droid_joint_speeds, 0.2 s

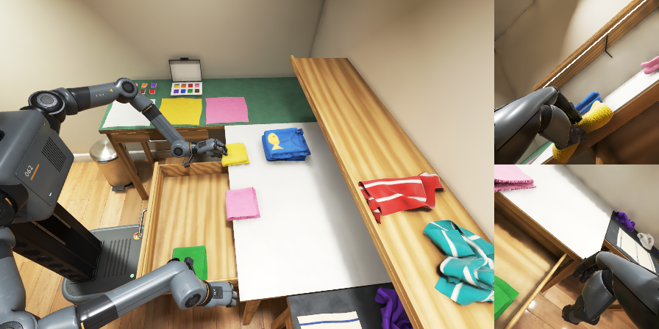R joints 41 72 -55 90 65 -51 33, 627 -396 804, -17 1 -99, 99 -2 -17, 55, tips 17 11 123, 27 82 125, 6 83 124, -16 82 121. L joints 62 58 -107 78 -47 -56 154, 711 236 821, 78 -1 -62, -62 1 -78, 5, tips 17 -31 124, 24 -53 126, 6 -53 125, -13 -40 64. Torso joints 601. Base. Camera 656 -577 1721, 14 62 -77, 99 -15 5

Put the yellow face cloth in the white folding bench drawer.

[0.00, 0.00, 0.00, 0.00, 0.00, 0.00, 0.00, 0.43, 0.000, 0.000, 0.000, 0.000, 0.000, 0.000, 0.000, 0.000, 0.000, 0.000, 0.000, 0.000, 0.00, 0.00, 0.00, 0.00, 0.00, 0.00, 0.00, 1.00, 0.000, -0.005, 0.000, 0.000, 0.000, 0.000, 0.000, 0.000, 0.000, 0.000, 0.000, -0.011, 0.000, 0.000, 0.000, 0.00]
